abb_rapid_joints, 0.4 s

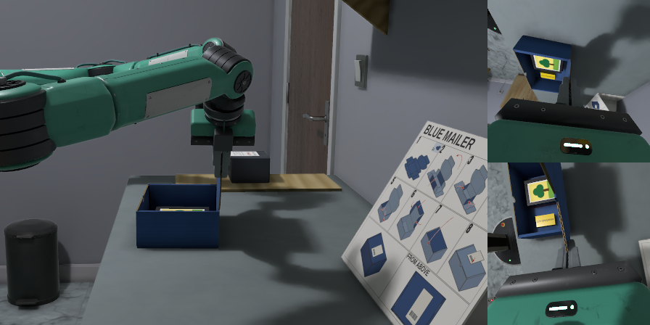R joints 93 40 -82 81 -69 79 -47, 685 -166 1029, 1 48 -88, 100 -4 -1, 2. L joints 91 35 -76 73 109 -88 -53, 703 164 1045, -3 -47 -88, 100 -6 -1, 2. Torso joints 576. Base. Camera 595 -1290 1255, 11 98 -19, 99 -11 2
T_ROB_R: MoveAbsJ [92.7,39.9,-82.5,81.1,-68.6,79.5,-46.6], vmax, fine, tool0;
T_ROB_R: g_MoveTo 1.7;
T_ROB_L: MoveAbsJ [90.6,35.3,-75.9,73.4,109.2,-87.6,-53.3], vmax, fine, tool0;
T_ROB_L: g_MoveTo 1.8;
Set_torso [575.5];
Set_base [0.0,0.0,0.0];

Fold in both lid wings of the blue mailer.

T_ROB_R: MoveAbsJ [95.8,44.2,-86.4,91.3,-73.8,71.0,-28.0], vmax, fine, tool0;
T_ROB_R: g_MoveTo 0.0;
T_ROB_L: MoveAbsJ [92.3,40.5,-78.8,84.1,106.1,-78.9,-35.6], vmax, fine, tool0;
T_ROB_L: g_MoveTo 0.0;
Set_torso [571.6];
Set_base [-0.2,0.0,0.0];
